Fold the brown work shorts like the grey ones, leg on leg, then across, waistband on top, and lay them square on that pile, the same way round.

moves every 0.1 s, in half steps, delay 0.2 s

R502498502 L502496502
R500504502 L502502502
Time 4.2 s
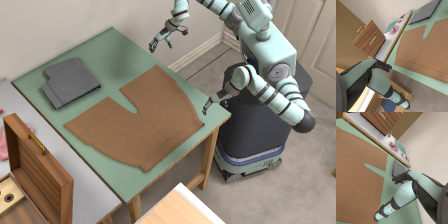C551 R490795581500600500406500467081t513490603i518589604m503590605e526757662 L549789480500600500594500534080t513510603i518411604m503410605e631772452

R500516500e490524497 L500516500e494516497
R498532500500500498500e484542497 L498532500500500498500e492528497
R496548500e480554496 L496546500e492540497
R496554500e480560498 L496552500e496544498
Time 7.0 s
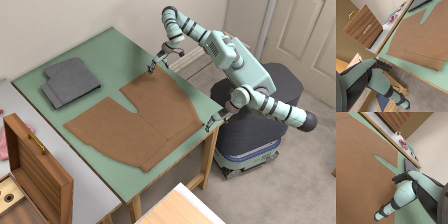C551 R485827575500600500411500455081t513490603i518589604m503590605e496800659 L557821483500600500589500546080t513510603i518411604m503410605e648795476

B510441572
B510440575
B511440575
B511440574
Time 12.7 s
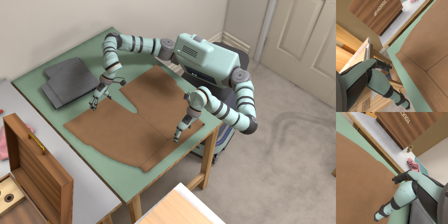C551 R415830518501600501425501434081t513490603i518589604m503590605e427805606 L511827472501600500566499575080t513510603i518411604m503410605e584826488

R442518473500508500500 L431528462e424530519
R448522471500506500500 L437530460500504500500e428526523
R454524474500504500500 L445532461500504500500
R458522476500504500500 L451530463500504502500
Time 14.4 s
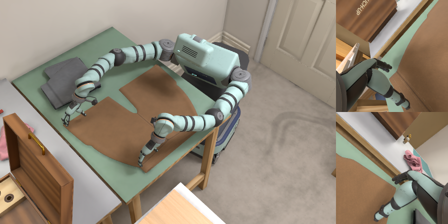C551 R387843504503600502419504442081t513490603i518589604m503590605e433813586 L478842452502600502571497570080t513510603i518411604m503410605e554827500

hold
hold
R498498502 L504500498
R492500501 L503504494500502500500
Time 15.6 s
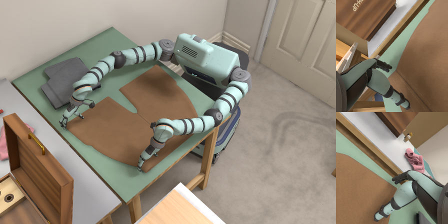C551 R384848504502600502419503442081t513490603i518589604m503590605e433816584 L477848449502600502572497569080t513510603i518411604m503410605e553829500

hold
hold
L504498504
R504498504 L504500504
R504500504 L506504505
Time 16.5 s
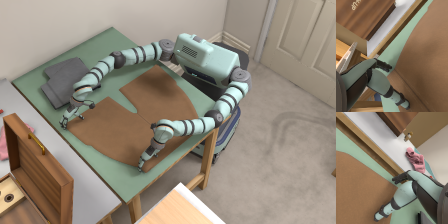C551 R383849504502600502419503442081t513490603i518589604m503590605e433816584 L477849449502600502572497569080t513510603i518411604m503410605e554830500

L506504505
R504498502 L506504503
L506506503
hold
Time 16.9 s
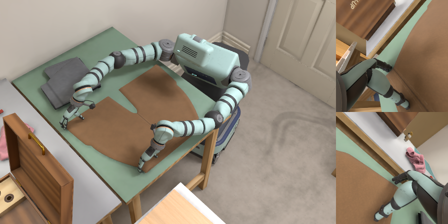C551 R384849504502600502419503442081t513490603i518589604m503590605e433816584 L477851450502600502572497569080t513510603i518411604m504410605e554831499

R504500502
hold
Lm500501501
hold
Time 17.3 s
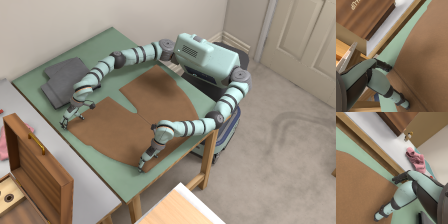C551 R384849504502600502419503442081t513490603i518589604m503590605e433817584 L477851450501600501572498569080t513510603i518411604m504410605e554832499

hold
R504498500
R504502500498500502500
R504502502 Lm500502501
R504500502498500502500
R504502502498500502500 L504504502500498500500t500501500
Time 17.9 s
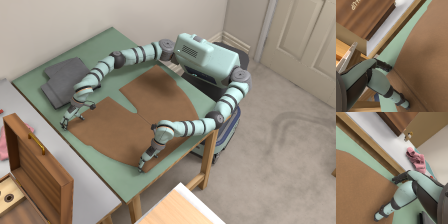C551 R384850504502600501419502442081t513490603i518589604m503590605e432817585 L477851450501600501572498569080t513510603i518411604m504410605e555832499

R504502502498500502500
L506504503
R504498502
R504500502
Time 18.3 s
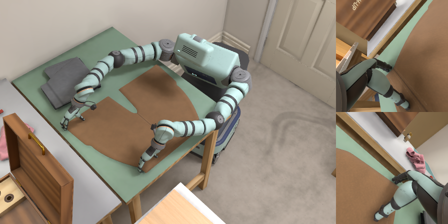C551 R384851504500600500419500442081t513490603i518589604m503590605e431818587 L477851450501600500572499570080t513511603i518411604m504410605e555833499

Lt501500500
hold
Lm499502501
hold
Lt500499500
R502500500m500499500
Lm499503500
hold
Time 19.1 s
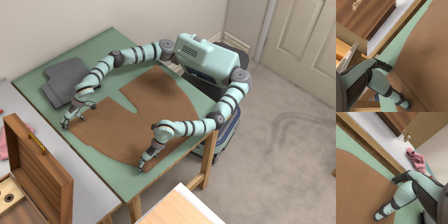C551 R384851504500600500419500442081t513489603i518589604m504590605e431818587 L477851450501600500572499570080t513511603i518411604m504410605e555833499

R504500502500500502500t500506502i500496501m500497501 L506504503502500500500t500496501i500501500m500502500
R506500503t500520504i500487503m500492501 Lt500489503i500506502m500504501
R508500505498500502500t501537503i499477504m500486501 L508504505500500500500t500478504i500513503m500509501
R506502505t502547499i499472502m500483500 L508504505t501464502i499522503m500515501
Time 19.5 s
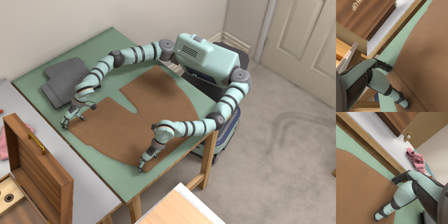C551 R384851504500600500419500442080t513492604i518584606m504587606e431818587 L478851450500600501572499570080t513508603i518413605m503409605e555833498

R504506504500500504500t502541495i499476499m500486499 L506504503500500502500t502454497i499528501m500517500
R502508502500500504500t501525493i500487497 L504510500t502461492i499523499m500513499
R502506500t502529484i500473488m500473495 L504512500498498502500t502471488i500518495m500513498
R504502502t500513493i500482493m500475497 L506508503t502474484i500526488m500528494
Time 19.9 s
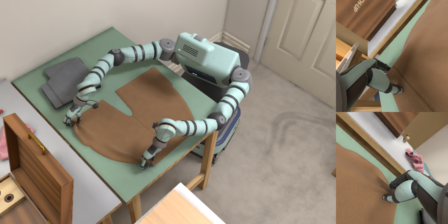C551 R385851505498600499419498442015t515535604i517556607m504569605e430818589 L479850451500600500572500570021t514468604i517441607m503428605e557834498

R506500505t500506496i500487495m500484498 L508504505t501486491i500520491m500519497
R508498505t498491502i500502500m500506501 L507500507t499507503i499502499m500502501
R508498505t497488503m500505501 L507500507t498519505i498496500m500494502
R508498505t497479503i500511500m500512501 L510500505t498530506i500486501m500486502
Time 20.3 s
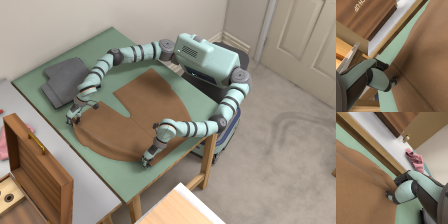C551 R386851505498600498419497442005t515535602i517553605m503553605e429818591 L479851451499600499571502570000t515459599i518446605m503446603e558836497

R508498505t498485502i500505500m500503500 L510500505t498522504i500493501m500496501
R508500505t499481501i500508500m500507500 L508502505t498524502i500491500m500494500
R506502505t499489501i500501500m500501500 L506504505t498516501i500499500m501500500
R506502505t500485500i500506500m500506500 L506506505t499520500i500494500m500494500
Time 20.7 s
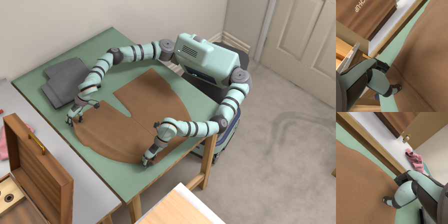C551 R387850506498600498419497442029t513519604i518561605m503561605e428817592 L480850452499600499571501570032t513482604i518436606m503437605e559837496

R506502505t500489500i500503500m500503500 L508506505t500513500i500498500m500497500
R506502505t500490500i500504500m500504500 L508506505m500498500
R506502503t500497500i500499500m500499500 Lt500497500i500503500m500503500
R508502503t500510499i500494499m500496499 L506504505t500495500
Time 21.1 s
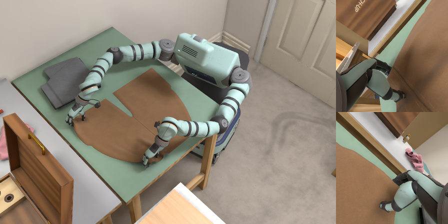C551 R388850507498600498419498442046t513507604i518566605m503567605e428817593 L481851453499600500571501570051t512496604i518433605m503433605e560837496

R508502505t502526496i500485497m500492498 L508504505t500489500i500505500m500505500
R506500505t504538489i499478494m501488497 L508504503i500505499m500502499
R504500502t504538485i499477492m501486496 L506504503t502475496i499515496m500508498
R504500502t502525489i500483494m500488497 L506506505t503463488i499524492m500513496
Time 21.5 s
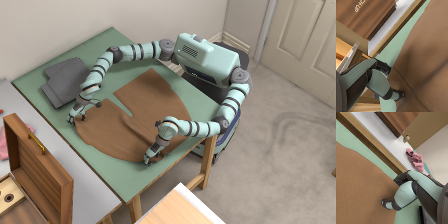C551 R389851508498600498419498442006t515534600i517549602m504556603e428817594 L482850454499600500571501570038t513488604i518439605m503437605e561838495

R506498505t502518492m500491498 Lt504462485i499524491m500515496
R508498505t501513495i500487496m500494500 L508502503t503475488i500518493m500513496
R508498505t500512495m500494499 L508500505t503480490i500517493m501509498
R508500505t499508497i498489497m500495499 L508502505t504479489i502519492m501507499
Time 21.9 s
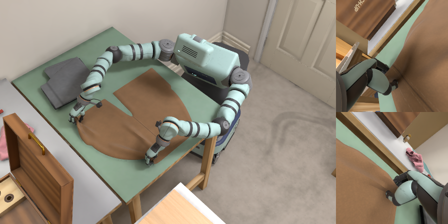C551 R389851508498600498419497442002t515536600i519550604m504551604e427817595 L482851454499600499571501570001t513465600i514451602m503452601e562839495

R508502503t500511496i498487496m500494499 L508504505t504478488i501521491m501507498
R506502503t500510497i499488497 L505506507t503477488i499522491m500509498
R506502505t501520490i499481492m501491496 L506506505t503476487i499523490m500510497
R506502505t503527484i499476488m501488494 L506506505t503474485i499524488m500510496
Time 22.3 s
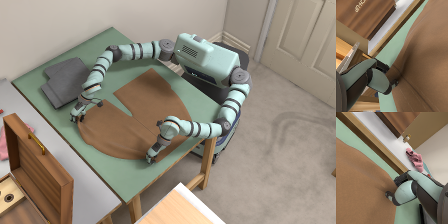C551 R390851509498600498419497442002t515535602i518550605m503549604e427817596 L483851455499600499571502570000t514465601i517452604m504454603e563840495

R506504503t503528483i499475487m500488494 L508508503t504472484i499526487m500511495
R506504503i501475487 L508508503
R506502503t503528483m500488495 L506506503m500511495
R504502500t503529482i498474486 Lt504471482i498527485m500512494
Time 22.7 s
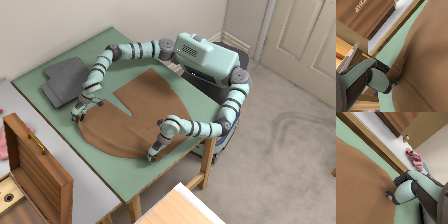C551 R391851509498600498419497442001t515536601i517549605m502548604e426817597 L484851456499600499571502570000t514466602i517453605m505456604e564840494

Rm502488494 Lt504470482
hold
Li497528485m502510495
Rm503488494 Lt503469482
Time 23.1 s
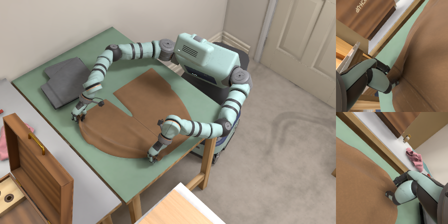C551 R391851509498600498419497442000t515536602i518549605m501548604e426817597 L484851456499600499571502570000t515465602i518453605m502460603e564840494

Ri498473486 Lt503469481
Lt504468480i497529484m502510494
Li497530484
Rt503530481m499487493
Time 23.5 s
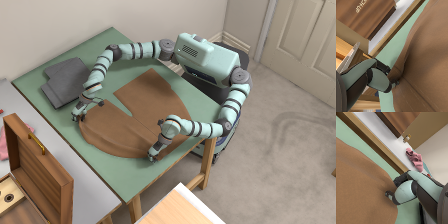C551 R391851509498600498419497442000t515535602i518549605m505548605e426817597 L484851456499600499571502570000t515466602i518453606m503460603e564840494

Lt504467479i497530483e502494498
Li497530483m502510494e515474491
Le523458488
Rt504531481i498473485m504488494 Lt504466479e523452490
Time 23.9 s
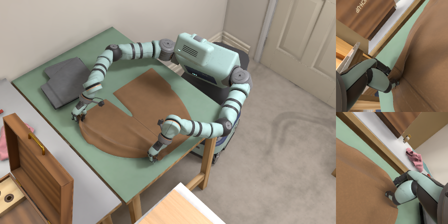C551 R391851509498600498419497442000t515535602i517549605m500547604e427816597 L484851456499600499571502570000t515466603i518454606m503461603e566837493

L502508500m502510494e519452494
Li497530483e514450497
Le510450501
Lm502511494e506450505
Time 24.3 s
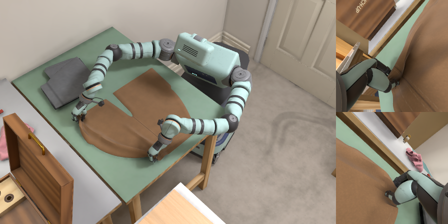C551 R391851510498600498419497442000t516535602i518549605m506547605e427816597 L484851456499600499571502570000t515466603i518454606m503461604e571825492

Lt504465478i496531482e503452508
Le501458510
hold
hold
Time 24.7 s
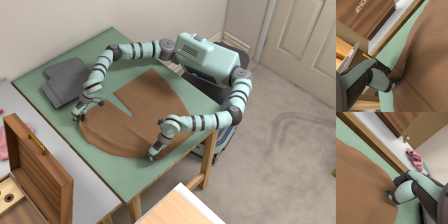C551 R391851510498600498419497442000t516535602i519549605m506547605e427816597 L484851456499600499571502570000t515466603i519454607m503461604e573813493

hold
hold
R502496500500500500500 L502504500
R504488500 L502500500500502500500
R506476503500498500500 L502496500
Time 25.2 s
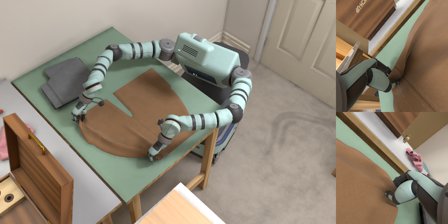C551 R391850509498600498419497442000t516535602i519549605m506547605e427816597 L484851456499600499571501570000t515466603i519454607m503462604e573812493

R508466505498498502500 L504490502498500502500
R509464507498498502500 L506482505496500504500
R513460509500498502500 L504480504
R515458511500498504500 L504480504498500504500
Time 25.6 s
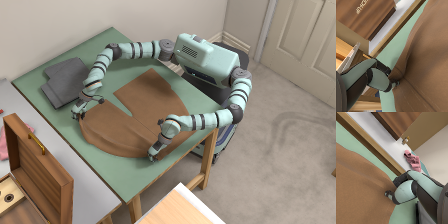C551 R392845510497600497420496441000t516535602i519549605m506547605e427814599 L484849456498600498572503570000t515466603i519454607m503462604e574812493

R515458513498498504500 L505480507498500504500
R519458516498498504500 L507478507496500504500
R520456518498498504500 L509478509496500504500
R522458518496498504500 L511480511498500504500
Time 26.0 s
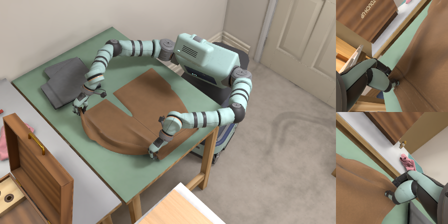C551 R396835513494600495421492440000t516535602i519549605m506547605e427810602 L485844457495600495572507569000t515466603i519454607m503462604e576810493

R524458520496498504500 L513480511496500504500
R526460522498498504500 L513480511496502504500
R526462522497496506500 L511482513497502506500
R526468522495496506500 L513484511497500506500
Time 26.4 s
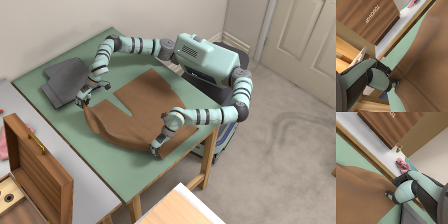C551 R400827517491599493422488439000t516535602i519549606m506547605e427806607 L486840459492599492572511569000t515466603i519454607m503462604e580808493

R526470522496498504500 L513486511496500504500e510490501
R526474522498498502500i497472485m498486493 L511488511496500504500e510492501
R526476522498498504500 L511488511498500504500
R524480520498498504500 L511490509498500504500
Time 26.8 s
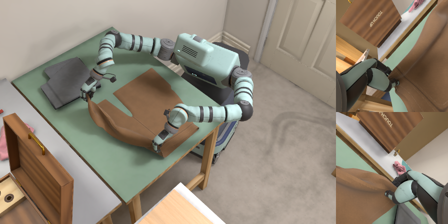C551 R405821522488599489424484437000t516535602i518549606m506547605e426804613 L488838461489599489571516568000t515466603i519454607m503462604e584805493

R520482518498498502500t502532480 L511490509
R517486516498498502500m499486492 L509492509498500502500
R515488511 L507492507498500502500
R509492507i497471484
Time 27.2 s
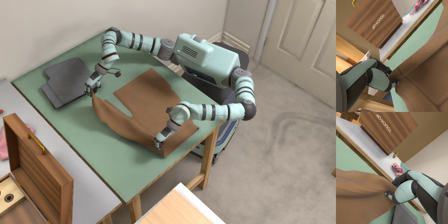C551 R409817525485598487425481436000t516535602i518549606m504547605e426804617 L490836463487598487571518568000t515466603i519454607m503462604e587804493

hold
hold
Rt503533479 L502498502
hold
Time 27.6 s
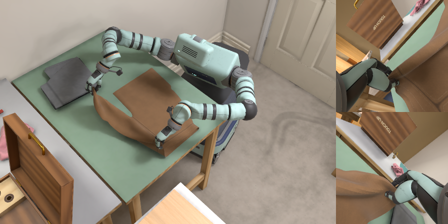C551 R410817526486598487425481436000t515535603i518549606m501546605e426803617 L490836463486598487571519568000t515466603i519454607m503462604e588804493

hold
hold
hold
hold
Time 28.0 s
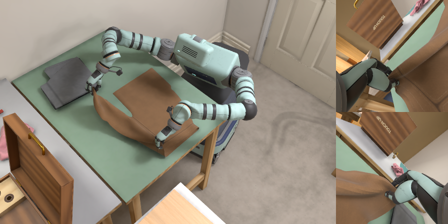C551 R410817526486598487425481436000t515535603i518549606m501546605e426803617 L490836463486598487571519568000t515466603i519454607m503462604e588804493

hold
hold
L502496502
hold
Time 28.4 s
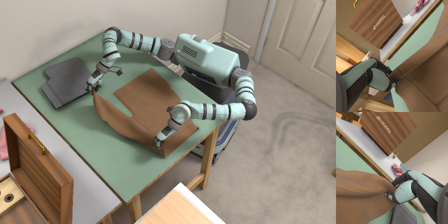C551 R410817526486598487425481436000t515535603i518549606m501546605e426803617 L490836463486598487571519568000t515466603i519454607m503462604e588804493

hold
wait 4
B495507496
B487518488
B478530480
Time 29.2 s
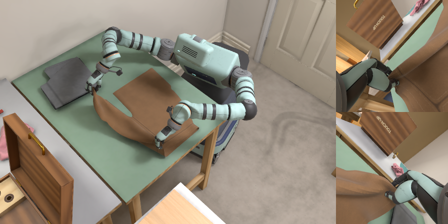C551 R410818527486598487425481437000t515535603i518549606m501546605e427803618 L490836464487598487571519568000t515466603i519454607m503462604e588804493

L512490503 B471539475
R510492503500500502500 B468544472
B468544472
L498502498500500500500 B470541474
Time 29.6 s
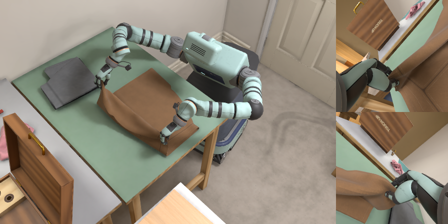C551 R426816542484598488420480443000t515535603i518549606m501546605e446803630 L500835473485598488576519562000t515466603i519454607m503462604e598804493

B475534478
B483523484
L498498502 B493510493
hold
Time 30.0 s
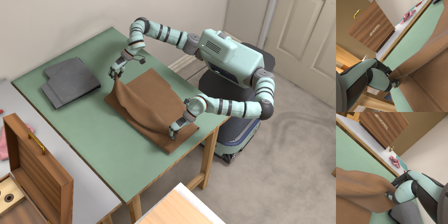C551 R437816552483598489417480448000t515535603i518549606m501546605e465803640 L507835478484598489580520557000t515466603i519454607m503462604e607804493

hold
hold
hold
Li495532482
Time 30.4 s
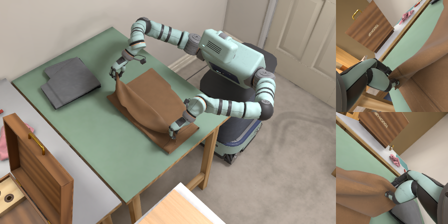C551 R436818552484598490417481448000t515535603i518549606m501546605e465804640 L506836478485598489580519557000t515466603i519454607m503462604e607804493

hold
hold
Lt503464477m501510493
hold
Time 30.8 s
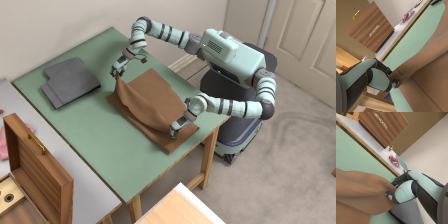C551 R436817552484598489417480448000t515535603i518549606m501546605e465803640 L506836478485598489580519557000t515466603i519454607m503463604e607804493

Lm501510493
hold
hold
hold
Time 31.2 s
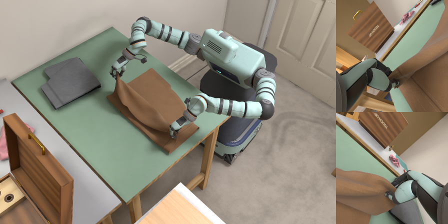C551 R436817552483598489417480448000t515535603i518549606m501546605e465803640 L506836478484598489580519557000t515466603i519454607m504462604e607804493

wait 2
R507498507 L504498502
R515500513500500498500 L506498505502498498500
R518500518502498498500 L507498507
R522500520502498498500 L509498507502498496500
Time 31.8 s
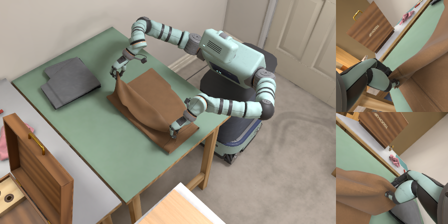C551 R437817553484598489417481448000t515535603i518549606m501546605e465804641 L506836478485598489580519557000t515466603i519454607m504462604e607804493

R524504522502498496500 L509498507502498496500
R526506524503498494500 L509498509502498496500
R530508527505498494500 L511500509504498496500
R531510529504498496500 L511500509504496496500
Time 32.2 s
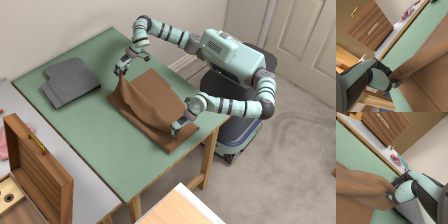C551 R442819557486599491418483446000t515535603i518549606m501546605e466804646 L508836480488599491579516559000t515466603i519454607m504462604e607803494

R531512531502496496500 L511502509505496494500
R531516531505496494500 L511502511505496494500
R531518531505498492500 L511502511505496494500
R531520531505498492500 L511504509505496494500
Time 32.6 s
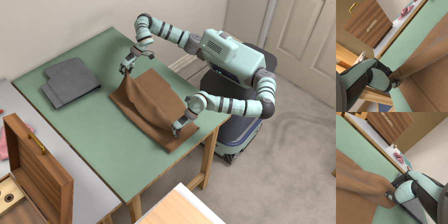C551 R448822564489599493418487444000t515535603i518548606m501546605e467805652 L510837481492599494578511562000t515466603i519454607m504462604e607802494

R531522529505496494500 L511504509505494494500
R529524529505496494500 L511504509505494494500
R527528529505498492500 L511506509505496494500
R528530527505498492500 L509506509505496494500
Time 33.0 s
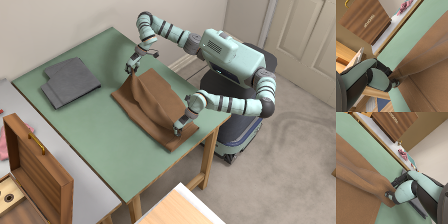C551 R455828570494600496419493441000t515534603i518548606m501546605e468807659 L512839484496600497576505565000t515466603i519454607m504462604e607801494

R526528522505498494500 L509506507505496494500
R522526520505498494500 L509506507504496496500
R518526518505496494500 L507506507504496496500
R517526516505498494500 L508506505504496496500
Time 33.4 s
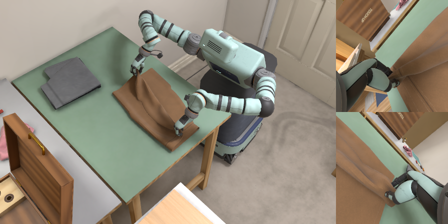C551 R461836576499600499420499440000t515534603i518548606m501546605e469809664 L514841486500600500574500568000t515466603i519454607m504462604e606801495

R515522513504498496500 L508504505
R513520511502498496500 L508504505502498498500
R511516509502498496500 L506502505502498496500
R509512507 L504502502
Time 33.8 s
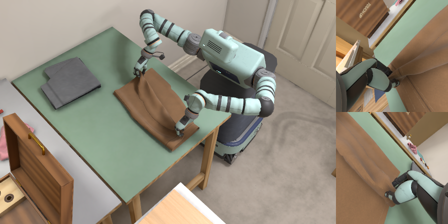C551 R464842579503600502421503438000t515534603i518548606m501546605e471810667 L515843486502600503572496569000t515466603i519454607m504462604e606801495

hold
hold
L504496502
hold
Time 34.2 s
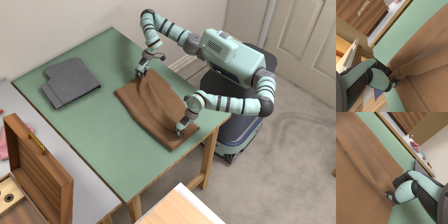C551 R465844580503600503422504438000t515534603i518548606m501546605e471810668 L515844487504600503572495570000t515466603i519454607m504462604e606801495

hold
R502502500504500496500 L502502500502500498500
R502508500505500494500 L500508500504500496500
R502510500505500494500 L500510500506500497500
